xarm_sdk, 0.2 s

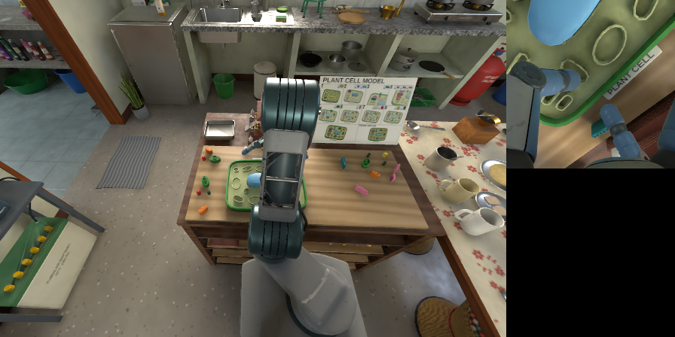R 557 73 97, -1 0 -100, 100 -9 -1, 39, tips 0 -28 158, 124 0 138, 0 30 157, -124 0 138. Base. Camera 14 163 742, 60 0 -80, 0 -100 0
arm.set_servo_cartesian([556.7, 72.9, 97.4, -179.7, 0.0, 85.1])
arm.set_gripper_position(205)
arm.move_thumb(0.0, -28.0, 157.5)
arm.move_index(123.8, 0.0, 137.8)
arm.move_middle(0.0, 29.6, 157.1)
arm.move_ring(-123.8, 0.0, 138.3)
base.move(0.0, 0.0, 0.0)

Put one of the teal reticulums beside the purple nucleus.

arm.set_servo_cartesian([606.6, 36.8, 97.2, -180.2, -0.1, 82.6])
arm.set_gripper_position(170)
arm.move_thumb(0.0, -26.0, 157.5)
arm.move_index(123.8, 0.0, 138.9)
arm.move_middle(0.0, 28.6, 157.1)
arm.move_ring(-123.9, 0.0, 137.3)
base.move(-0.1, 0.0, 0.0)
